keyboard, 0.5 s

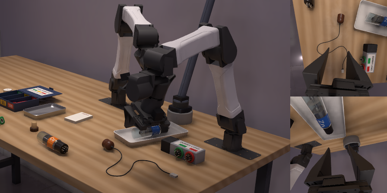R 64 514 1664, 48 84 25, -53 5 85, 54. L -9 497 1377, -23 93 29, 83 3 56, 54. Camera 631, 1 29 96, 100 -5 0

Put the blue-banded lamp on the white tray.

esc
